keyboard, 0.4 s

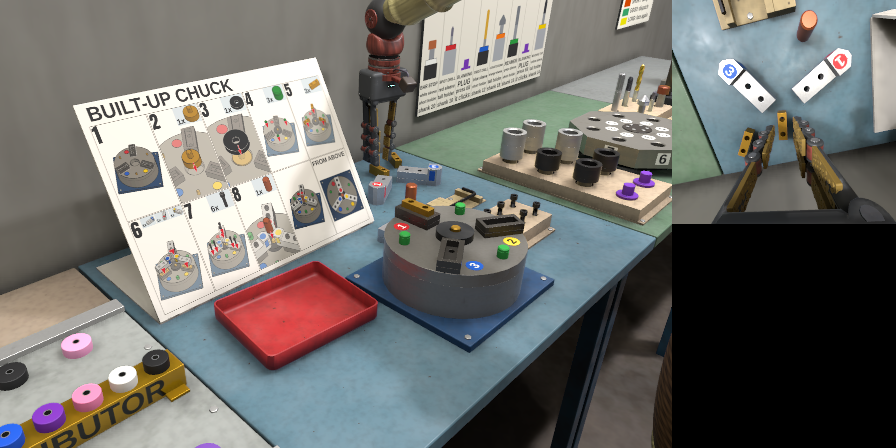R 98 452 1178, 0 100 0, -82 -1 -57, 30. Camera 507, 0 47 88, 100 -1 0

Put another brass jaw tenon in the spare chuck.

> d2 f10
